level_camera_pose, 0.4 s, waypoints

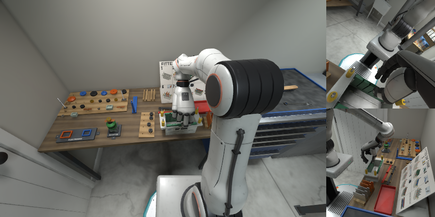R 120 575 424, -2 100 -1, 6 -1 -100, 23, tips 21 44 176, 33 89 178, 9 89 178, -14 58 93, -30 56 84. Base. Camera 710, 0 75 66, 100 0 0
R530644356498600499506499400023t500500500i500500500m500500500r500500500l500500500 B500500500

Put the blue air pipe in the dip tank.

R525640366500600497546497411023t500499500l501500501
